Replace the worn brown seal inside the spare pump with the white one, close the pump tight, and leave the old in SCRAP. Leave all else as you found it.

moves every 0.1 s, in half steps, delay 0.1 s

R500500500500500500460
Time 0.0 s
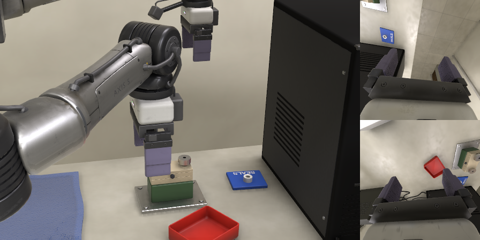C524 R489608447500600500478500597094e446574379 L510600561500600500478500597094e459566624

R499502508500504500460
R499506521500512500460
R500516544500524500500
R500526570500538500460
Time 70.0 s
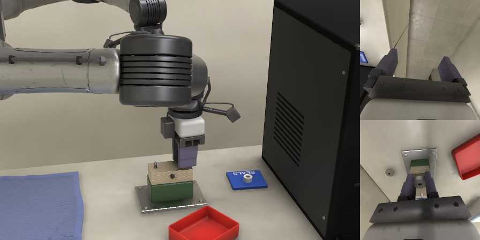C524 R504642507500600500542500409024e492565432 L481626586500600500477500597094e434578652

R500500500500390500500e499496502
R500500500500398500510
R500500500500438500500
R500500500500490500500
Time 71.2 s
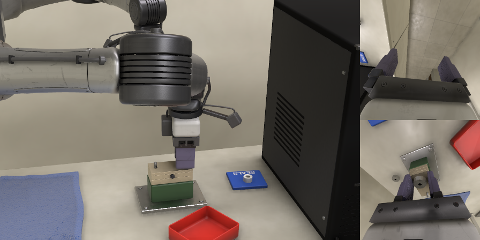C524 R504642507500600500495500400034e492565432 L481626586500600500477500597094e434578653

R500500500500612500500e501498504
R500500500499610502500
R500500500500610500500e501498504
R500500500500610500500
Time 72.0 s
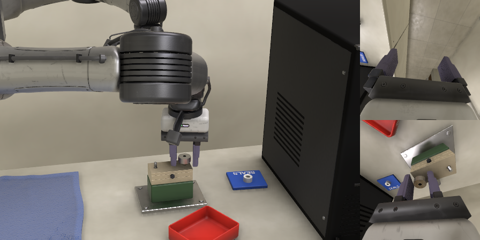C524 R504642507500600500401500514034e492565432 L481626586500600500477500597094e434578652

R500500500500610500500e501498504
R500500500500610500500
R500498500500610500500e499494502
R500500500500612500500
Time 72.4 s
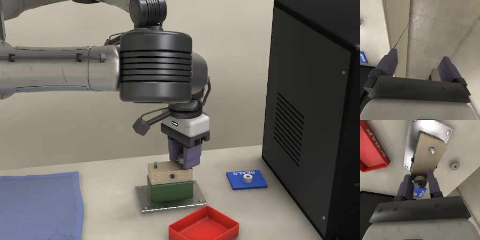C524 R504642507500600500443500582034e492564432 L481626586500600500477500597094e434578652

R500500500500610500500
R500500500500610500500e500498500
R500500500500612500500
R500500500500612500486e500496500
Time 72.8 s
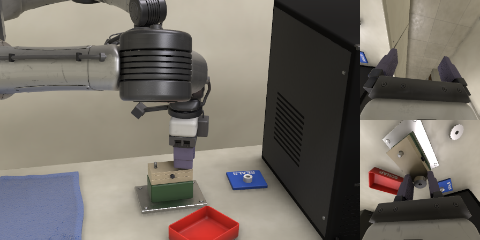C524 R504642507500600500523500597034e492564433 L481626586500600500477500597094e434578652

R500500500500610500500
R500500500500602500500e500498500
R500500500500564500500
R500500500500524500500
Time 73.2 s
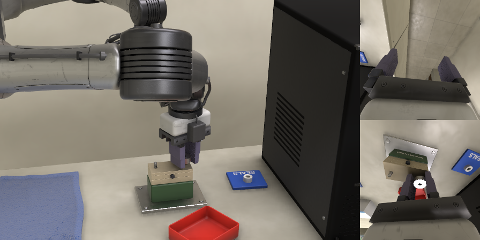C524 R504642507500600500584500555025e492564433 L481626586500600500477500597094e434578652

hold
R500500500500500500494
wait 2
R500498500500454500500
R500498500500406500500e500500500
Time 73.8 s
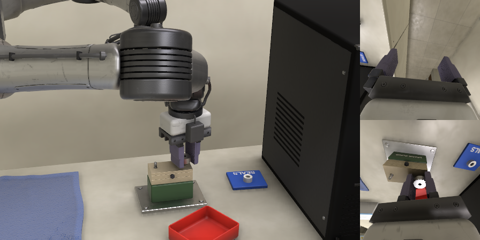C524 R504642507500600500584500554024e492564433 L481626586500600500477500597094e434578652

R500498500502390501500
R500498500502390501500e499496502
R500498500500390500500
R500498500501388498500
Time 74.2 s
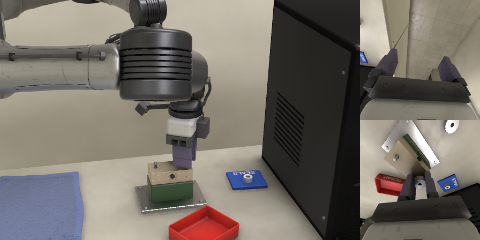C524 R504642507500600500518500598024e492564433 L481626586500600500477500597094e434578653

R500498500500388500500e500500500
R500498500500388500500
R500498500500388500500
R500498500500388500500e500500500
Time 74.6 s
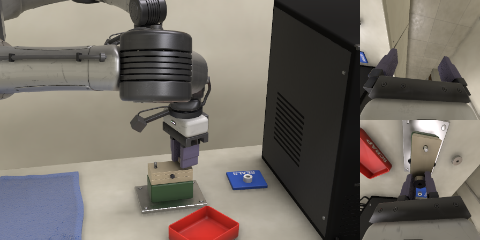C524 R504642507500600500439500579024e492564432 L481626586500600500477500597094e434578652

R500498500500390500500
R500498500500390500500e499494502
R500498500500388500500
R500498500500388500500
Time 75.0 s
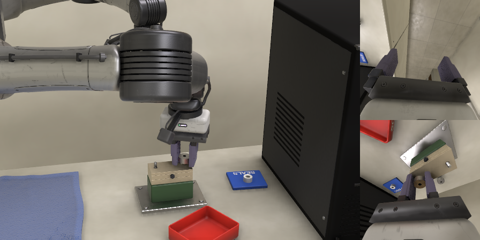C524 R504642507500600500400500509024e492564432 L481626586500600500477500597094e434578652

R500496500500390500500e499502496
R500496500500390500500
R500496500500388500500e499494502
R500496500500388500500
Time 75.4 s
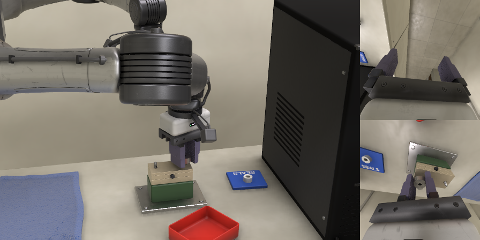C524 R504642507500600500427500432024e492565432 L481626586500600500477500597094e434578652

R500496500500388500500
R500498500500390500500e499500496
R500500500500390500500
R500500500500390500500e500498500
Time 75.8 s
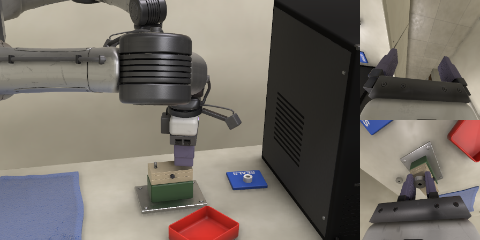C524 R503642507500600500501500400024e492565432 L481626586500600500477500597094e434578652

R501500498500388500500
R500500500500388500500
R500500500500390500500e500500500
R500498500500398500500
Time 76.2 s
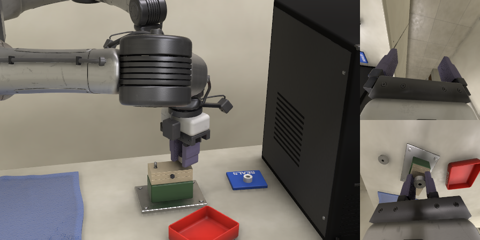C524 R503642507500600500575500434024e492565432 L481626586500600500477500597094e434578652

R500494500500434500500
R500494500500476500500
hold
hold
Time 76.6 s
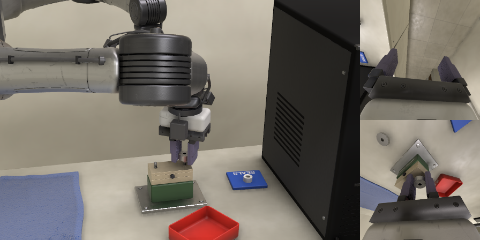C524 R504641507500600500595500468024e492565432 L481626586500600500477500597094e434578652

hold
R500482500
R503468499500504500500
R508468496500526500500e494480492
R514478490500554500500e494480494
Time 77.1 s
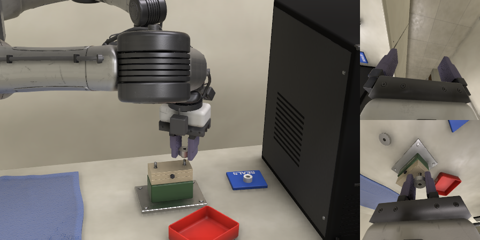C524 R504637507500600500594500467024e491563431 L481626586500600500477500597094e434578652

R529496482500580500500e495494490
R544510476499594502500e498506493
R544520476500584500500e499510491
R538522479500568500500e499512491
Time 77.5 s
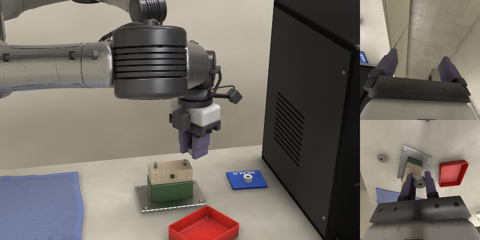C524 R510636503500600500563500423024e490562429 L481626585500600500477500597094e434578652

R531520483500554500500e501510498
R528520484500550500500
R538528479498566499500
R547540473498584499500
